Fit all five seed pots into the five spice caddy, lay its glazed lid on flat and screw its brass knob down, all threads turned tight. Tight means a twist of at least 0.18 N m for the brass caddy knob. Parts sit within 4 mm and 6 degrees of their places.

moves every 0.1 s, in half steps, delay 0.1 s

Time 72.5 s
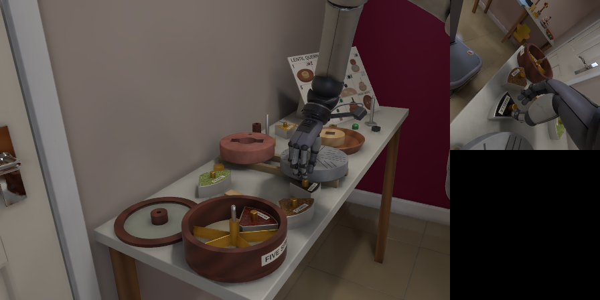C521 R538588438500600500430500429019t513523605i520555606m506555606r492534555e556481420

R499520497t500506500i500494500m500495500
R501510498i500493500m500494500
Rt500507499i500493499
Rt500506499i500492499m500494499
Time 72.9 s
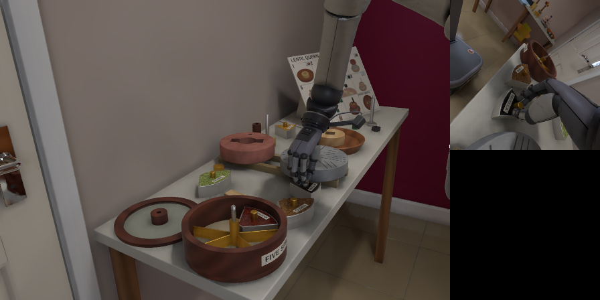C521 R538592438500600500430500429012t513527605i520551606m506551606r492534555e556484421

Rt500503499i500497499m500498499
Rt500507498i499496499m499497499r500500499
Rt501509497m499497498r500500497
Rt501509497i499496498m499496498e526496511
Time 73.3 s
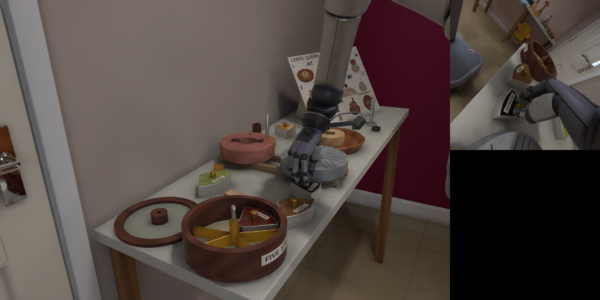C521 R538592438500600500430500429008t513528605i521547606m506549606r492534555e556484421

Rm500496498e548496520
Rt501508498r500500498e567498526
Re570500525
R499494497e565500519
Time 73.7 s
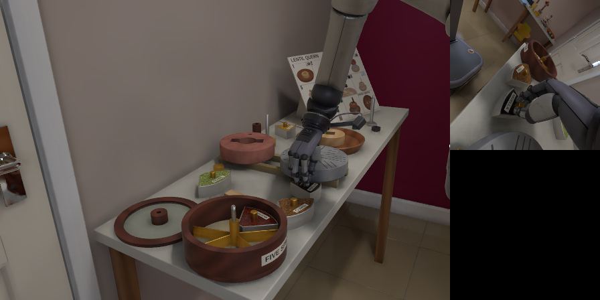C521 R538592438500600500430500429006t513529604i521547605m505549605r492534552e565483425

R499486497r500500498e545494511
R499466497e525476496
R499430497e513448479
R493396496500506500500e511422461
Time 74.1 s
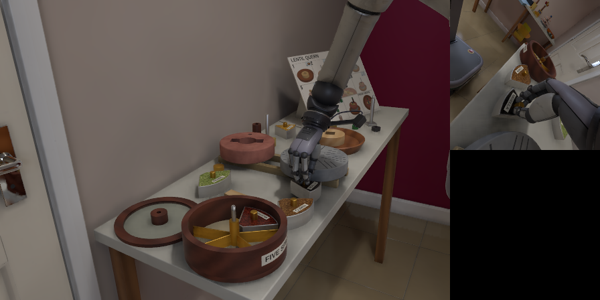C521 R538590438500600500430500429006t513529605i521547605m505549605r492534550e571482426

R474374489500520500500r500501499e512406445
R450378479500542500500e509406435
R416408466500572500500e504422438
R394442457500594500500e502442450
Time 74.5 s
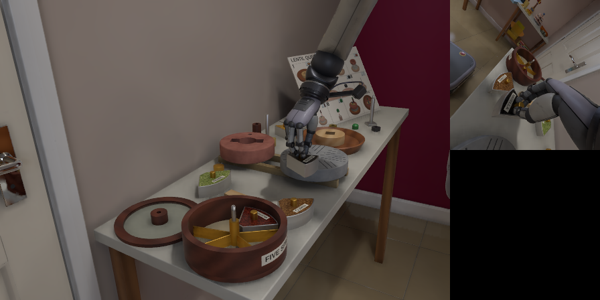C521 R534572437500600500423500436006t513529605i521547605m505549605r492535549e573468418

R386472450499604502500
R393490448499604502500
R411500445498594499500e582554559
R430502445497584497500e592596585
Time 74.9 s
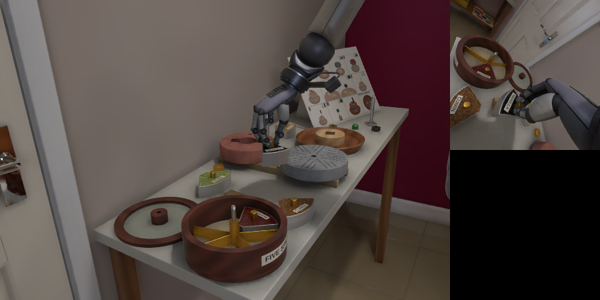C521 R513565429499600501400499495006t513529605i521547605m505549605r492535548e577463415

R438496452499576497500
R436490451502584501500
R427490440504598501500e411532508
R425492422503612503500e353500473
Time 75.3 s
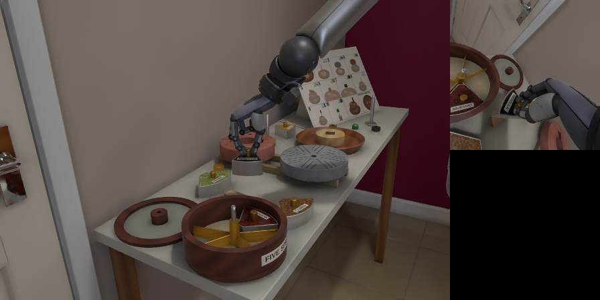C521 R504565421502600499406502535006t513529605i521547605m505549605r492535548e583475424

R427494409501618503500
R436498399501618504500
R446498396501618503500
R457500400501608503500
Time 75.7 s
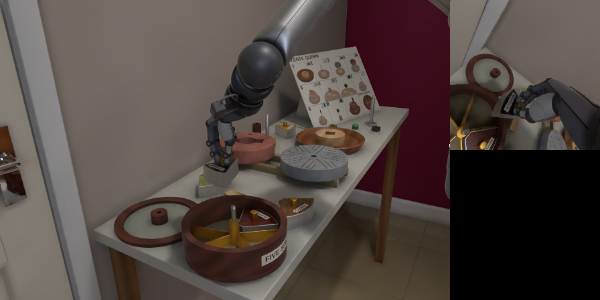C521 R490565406501600499455501589006t513529605i521547605m505549605r492535548e550475413

R468500412502592501500e395528421
R480514434500564500500
R490534461500536500500
R497548482500516500500
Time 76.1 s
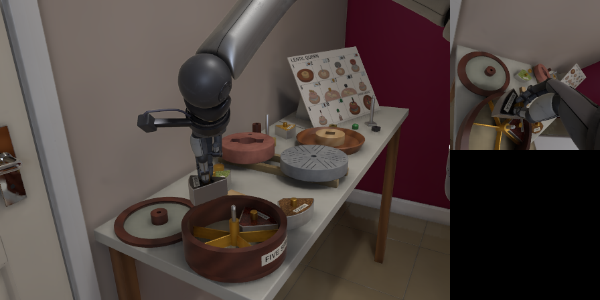C521 R485565394500600500501500600006t513529605i521547605m505549605r492535548e537479404

R500548494
R501534498
R500518500
hold
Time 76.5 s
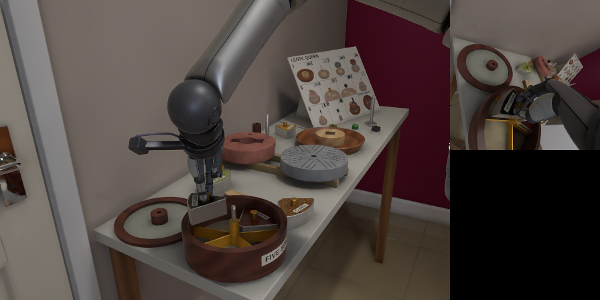C521 R484573391500600500508500600006t513529605i521547605m505549605r492535548e532484401

hold
hold
R501498498499500502500
R501500498
R500510500499498502500
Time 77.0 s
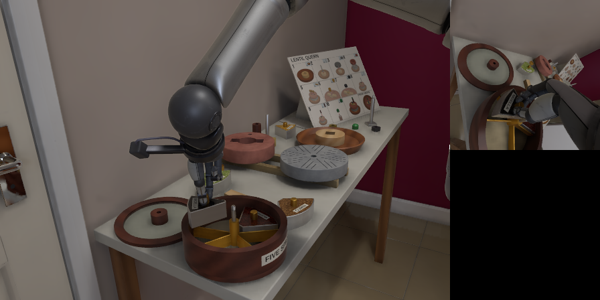C521 R484574392500600500508500600006t513529605i521547605m505549605r492535548e532484401

R500522500499498502500e497516508
R500538500
R500548500
R501552498
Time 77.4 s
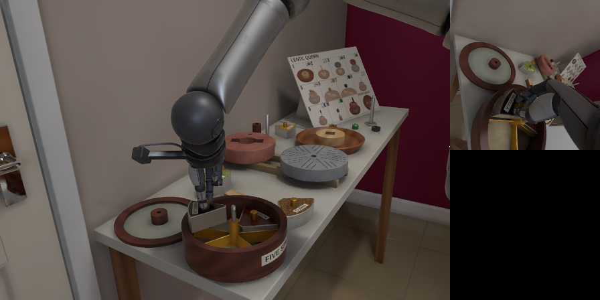C521 R484577392499600499507501600006t513529605i521547605m505549605r492535548e531486402

R501548498
R501540498
R503530499
R501518498
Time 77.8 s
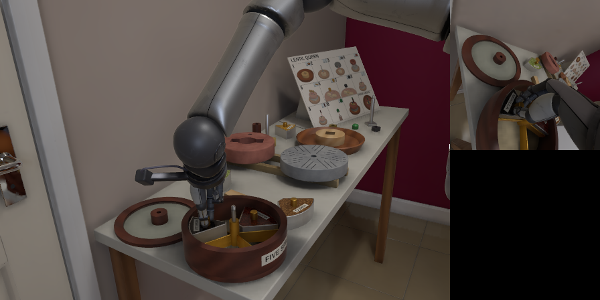C521 R484586392499600499507501600006t513529605i521547605m505549605r492535548e528491400

R501510498t500506498i499497499m500497499r500501500
R501504498t500502500i500499500m500499500r500501500
Rt500499500i500501500m500501500r500499500
Rt500498500i500502500m500502500r500499500
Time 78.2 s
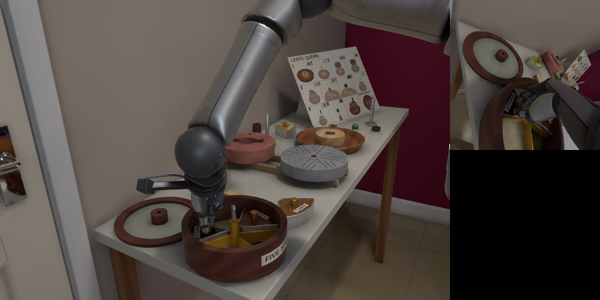C521 R484589392499600499507501600009t513528605i521548605m505550606r492535549e527493400

Rt500497500i500504500m500504500
Rt500496500i500505500m500505500
Rt500496500i500506500r500500503
Rr500499505
Ri499502500
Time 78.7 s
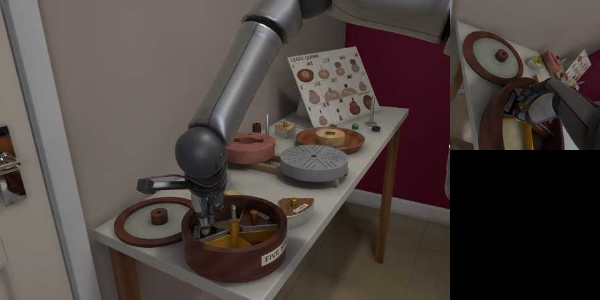C521 R484589392499600499507501600018t513524605i521554605m505555605r492534550e527493400

Rr500500504
R501496498
R500486500
R503476505r500500501e513486513
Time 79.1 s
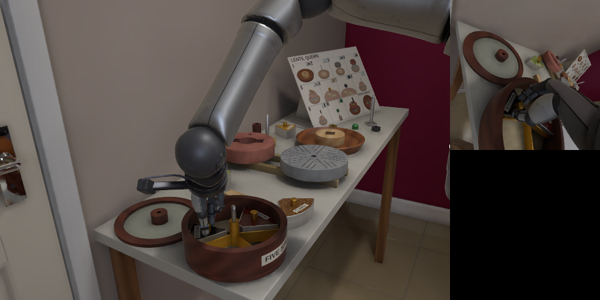C521 R484589392499600499507501600020t513523605i520555605m505555605r492534555e528493400

R507464523
R514462547500498500500
R529470573500496500500
R546484589500494500500e559474557
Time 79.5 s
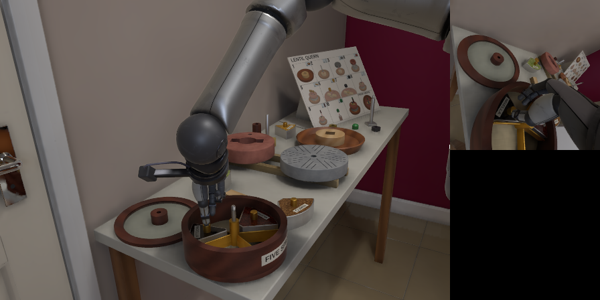C521 R485584395499600499506501600020t513523605i520555605m505555605r492534555e531490403

R572492589501494498500e572474564
R600496581501494498500e580474562
R631498562503494499500e592468560
R654500544503494499500e600468554
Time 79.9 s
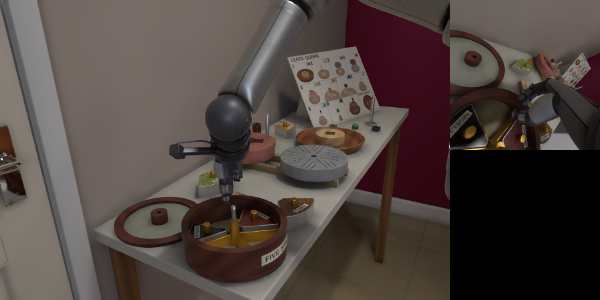C521 R498582412499600499503501600020t513523605i520555605m505555605r492534555e546483415

R654504524501496498500e599478550
R637508512501496498500e584488538
R594514504
R552518500
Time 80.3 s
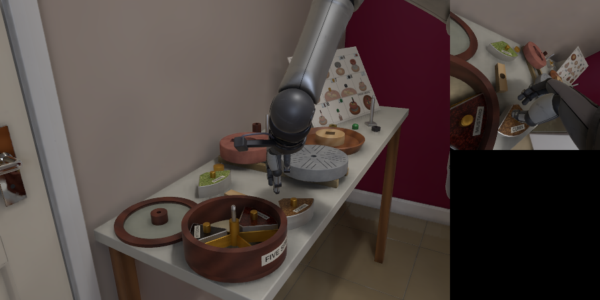C521 R521583416500600500500500600020t513523605i520555605m505555605r492534555e558481421

hold
hold
hold
R501500498
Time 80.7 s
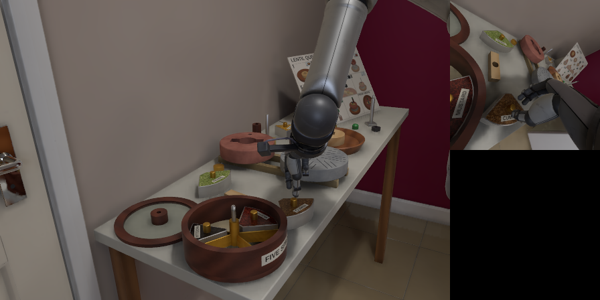C521 R527585416500600500499500600020t513523605i520555605m505555605r492534555e561482423

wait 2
R500506500
R500514500
R500526500
R498534499
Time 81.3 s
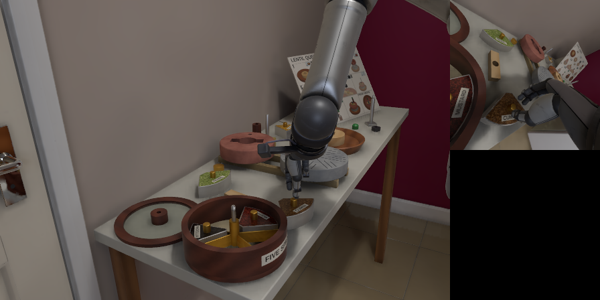C521 R528586416500600500499500600020t513523605i520555605m505555605r492534555e561483423

R499532497
R499522497t500505500i500496500m500495500
Rt500506500i500495500
Rt500506500i500495500m500494500
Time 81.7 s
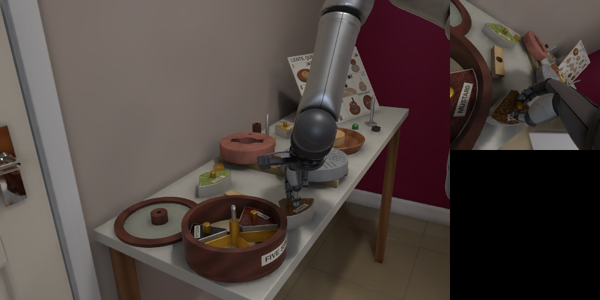C521 R527592416500600500499500600016t513525605i520553605m505553606r492534555e557487423

Rt500506500i500495500m500494500
Rt500506500i500494500m500494500
Rt500503499i500499499m500498499
R501500498t500508497i499498499m500497498r500500499
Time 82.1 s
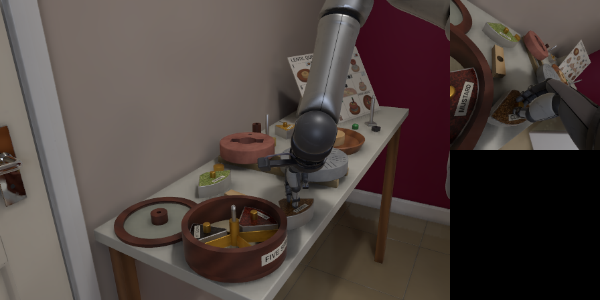C521 R527592416500600500499500600008t513528606i520549606m505548607r492534555e557487423

Rt501510496i499498498m500497497r500500497
R500498500t501510497i499495499m500495498
R500488500
R499472497r500500498
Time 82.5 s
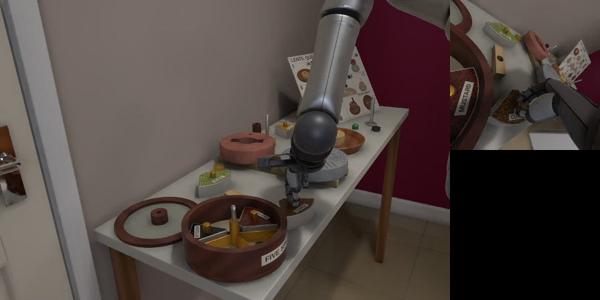C521 R528592416500600500499500600007t513530605i520550605m506549606r492534553e557487423

R499436497500498500500
R494402498500494500500
R479384501500478500500r500500498
R460388506500458500500
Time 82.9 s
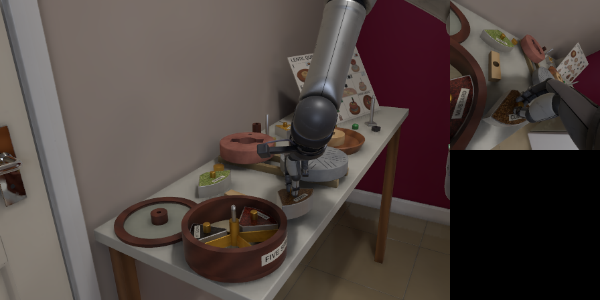C521 R527581417500600500497500600007t513529605i520549606m506549606r492534551e565476421

R432418509500430500500e563450487
R411450513500406500500r500501499
R401478514500392500500
R399490511502384501500
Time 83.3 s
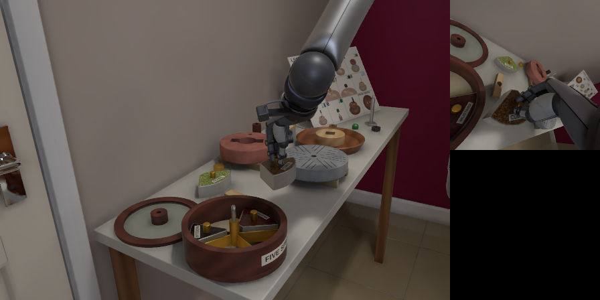C521 R517569418500600499465501593007t513529605i520549606m506549606r492534549e573470420

R405496507502382501500
R415498502502380501500
R426498495502380501500
R437498488499382502500
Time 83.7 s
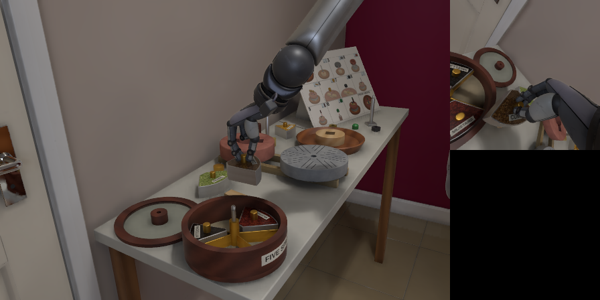C521 R500568420501600500410501543007t513529605i520549606m506549606r492535549e571469419

R450498479499382502500
R461498472500382500500
R473498466500382500500e420506463
R484498459500382500500e413512457
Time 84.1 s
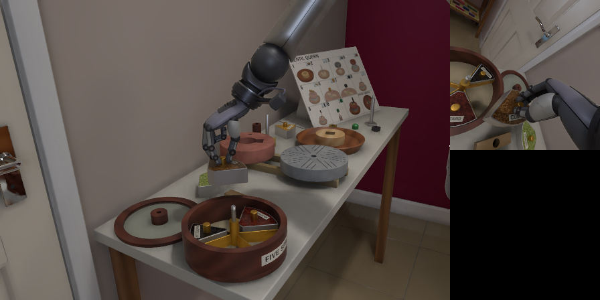C521 R492568418500600500401500484007t513529605i520549606m506549606r492535549e561468414

R493498451498382499500e414516453
R500498448498384499500e411520445
R506510445498390499500e413528444
R509522448500400500500e421536446
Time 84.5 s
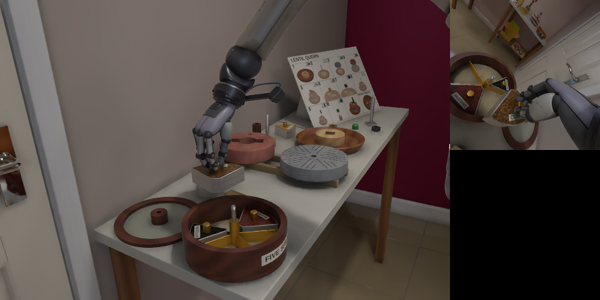C521 R490568410500600501441501420007t513529605i520549606m506549606r492535549e543471404

R509530461500424500500e439538463
R507530473498452499500e458532475
R504520487498476499500
R503510492
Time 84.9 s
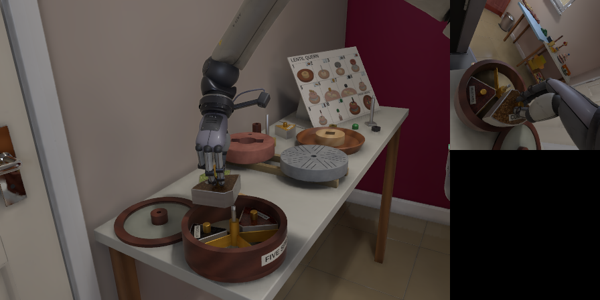C521 R491572404500600500477500403007t513529605i520549606m506549606r492535549e535476399

hold
hold
hold
R501498498500504500500
R501500498499508502500
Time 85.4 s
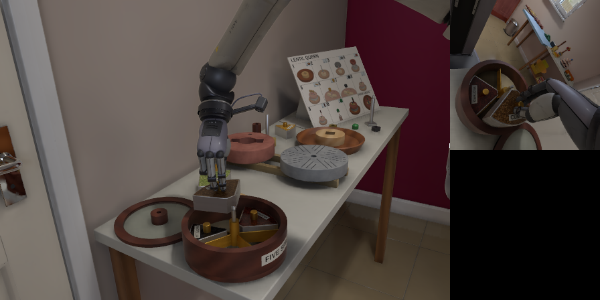C521 R491574404500600500481500402007t513529605i520549606m506549606r492535549e534477399

R501508498499512502500
R501520498499512502500
R501536498
R501548498
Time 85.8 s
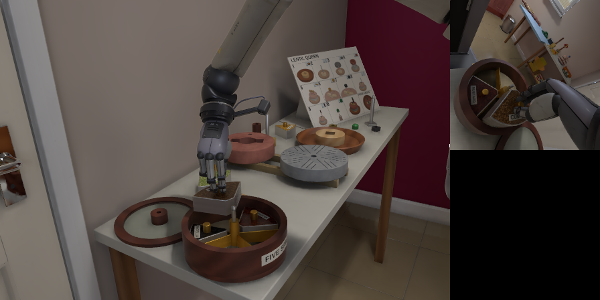C521 R491576404500600499476499403007t513529605i520549606m506549606r492535549e534477400

R501552498
R501550498
R501540498
R501528498
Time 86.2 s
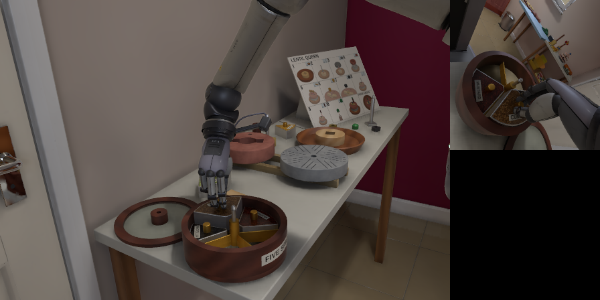C521 R491584404500600499474499403007t513529605i520549606m506549606r492535549e532483402

R501516498
R501510498t501507498i499497499m499496498r500501499
Rt500502499i500499499m500499499r500500499
Rt500499500i500501500m500501500r500499500
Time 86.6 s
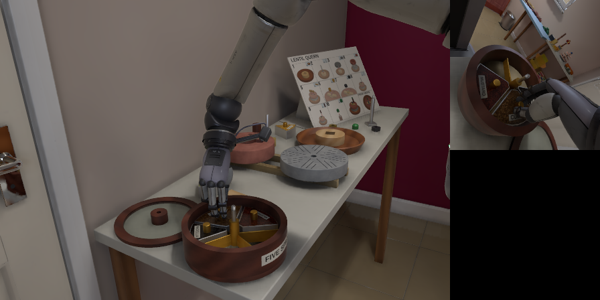C521 R491589404499600499474499403007t513529605i520549606m506549606r492535549e531487402

Rt500498500i500502500m500502500r500499501
Rt500497500i500504500m500504500
Rt500496500i500505500m500505500
Rt500496500i500505500m500505500r500500503
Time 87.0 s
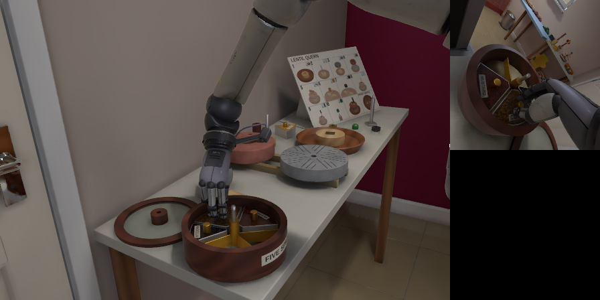C521 R491589404499600499474499403013t513526605i520552606m506552606r492534549e531487402

Ri500503500r500499504
Ri500501500r500499505
hold
R501496498r500500502
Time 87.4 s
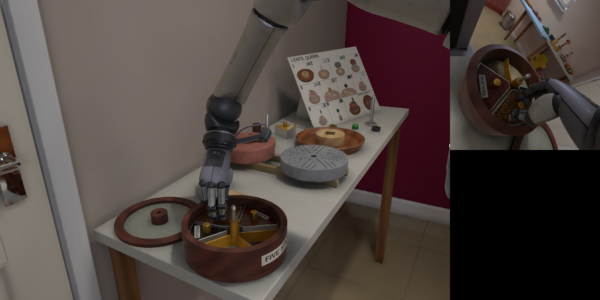C521 R491589404499600499474499403020t513523605i520556606m505556606r492533554e531487402

R501486498
R501474498
R500464500500502500500r500500501
R499462508501506498500m500499499
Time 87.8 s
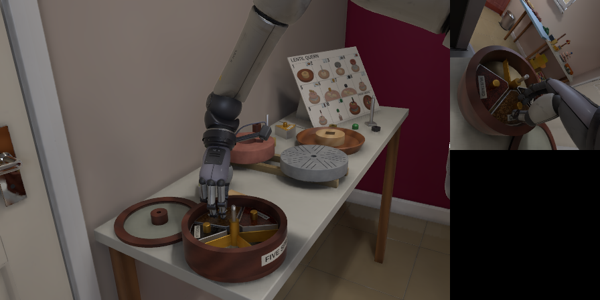C521 R491586404499600499474499403020t513523605i520556606m505556606r492534555e532484402

R495472534501520498500e517486512
R493484567500536500500e522504530
R488494608500556500500e529518545
R485498636500570500500e528530549
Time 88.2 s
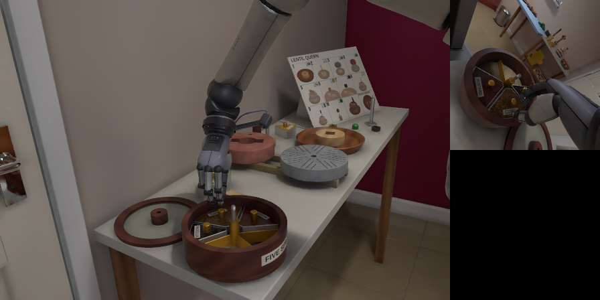C521 R490582411500600499462499408020t513523605i520556606m505555605r492534556e535484405

R483498654500580500500e528540549
R481498658502582501500e525546546
R483502652503580499500e522552541
R484508638503572499500
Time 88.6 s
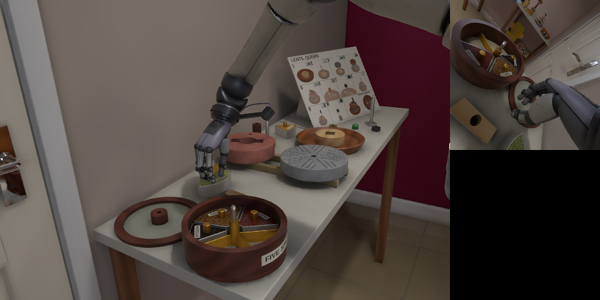C521 R487582433500600499429499430020t513523605i520556606m505555605r492534556e538489411

R488514601502554501500
R491516565502536501500
R496512530
hold
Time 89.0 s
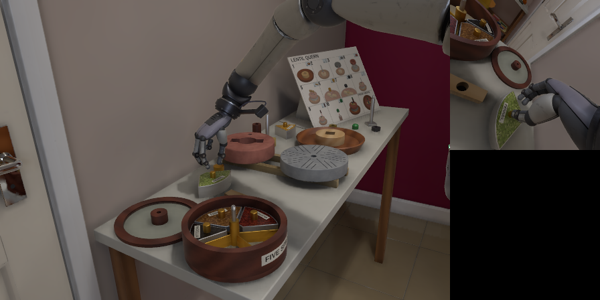C521 R485584453500600500409500458020t513523605i520556606m505555605r492534556e541498416

hold
hold
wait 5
R499504497
R501512498
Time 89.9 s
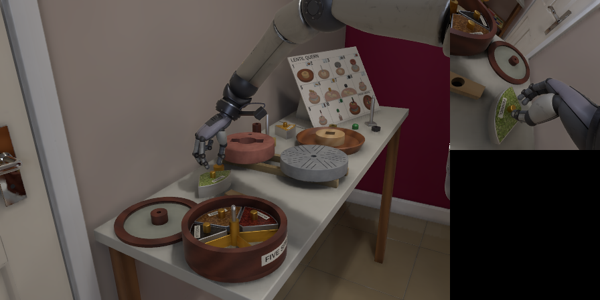C521 R485585454500600500408500461020t513523605i520556606m505555605r492534556e541500416

R501524498
R501532498
R501530498
R501520498t500506499i500494499m500496500
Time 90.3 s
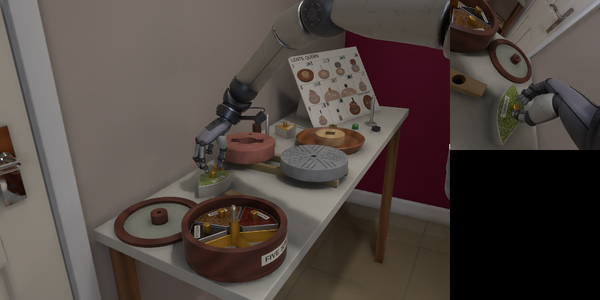C521 R485590454500600500408500461020t513523605i520556606m505555605r492534556e540504417

hold
Rt500506500i500494500m500496501
Rt500504500i500496500m500495500
Rt500499500i500496500m500497500
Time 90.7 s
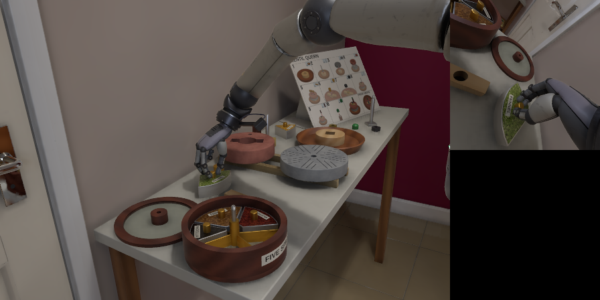C521 R485592454500600500408500461010t513528604i520550605m505551605r492534556e540505417

Ri500494500m500500499
hold
Rt500503499i499499499m500498499
Rt500508498i499499499m500496499r500500499
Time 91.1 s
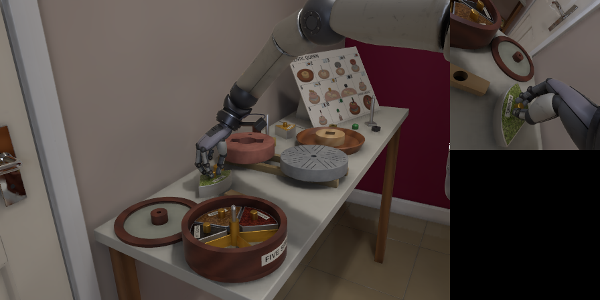C521 R485592454500600500408500461009t513526605i521546606m506550605r492534556e540505417

Rt500507498i499500499r500500497
R499496497t501506499
R499488497i499498499
R499474497r500500498
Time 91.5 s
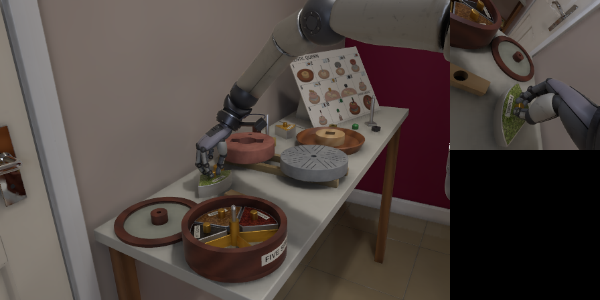C521 R485592454500600500408500461007t513528604i520546605m506550605r492534553e540505417

R501436498
R497400495500502500500r500501498
R490374486500508500500
R478372472500518500500t500506498m499496498r500501499e505392466
